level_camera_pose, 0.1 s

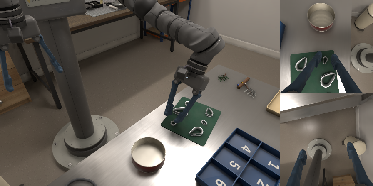R -308 310 461, 0 100 0, -75 0 -66, 124. L 110 467 455, -34 90 -29, -65 0 76, 29. Camera 516, -1 63 78, 100 1 0
R423577365500600500425500434124 L528617364466590471435500576029

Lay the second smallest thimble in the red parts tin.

R423578365 L528617363466589471435500576029
